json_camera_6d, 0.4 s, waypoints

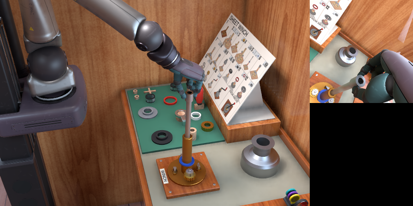R 100 -25 1103, 4 82 57, 98 -14 13, 8, tips 16 32 124, 17 65 125, 7 45 63, -10 43 56, -22 42 51. Base. Camera 954, -3 -82 -57
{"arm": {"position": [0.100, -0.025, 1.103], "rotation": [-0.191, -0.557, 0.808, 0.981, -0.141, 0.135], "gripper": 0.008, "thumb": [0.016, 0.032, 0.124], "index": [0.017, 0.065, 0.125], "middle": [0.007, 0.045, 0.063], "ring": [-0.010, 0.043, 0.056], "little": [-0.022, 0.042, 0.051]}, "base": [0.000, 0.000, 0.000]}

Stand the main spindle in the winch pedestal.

{"arm": {"position": [0.099, 0.040, 1.148], "rotation": [-0.191, -0.556, 0.809, 0.980, -0.153, 0.126], "gripper": 0.000, "thumb": [0.020, 0.052, 0.117], "index": [0.019, 0.044, 0.118], "middle": [0.007, 0.044, 0.063], "ring": [-0.010, 0.043, 0.056], "little": [-0.022, 0.042, 0.051]}, "base": [0.000, 0.000, 0.000]}
